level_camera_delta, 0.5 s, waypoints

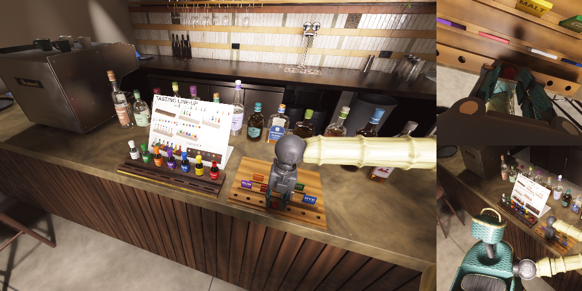R 211 561 433, 1 100 0, 95 -1 -32, 40. Base. Head -16 36. Camera 617, 0 59 81, 100 0 0

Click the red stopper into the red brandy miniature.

R500514500500500500500 B500500500
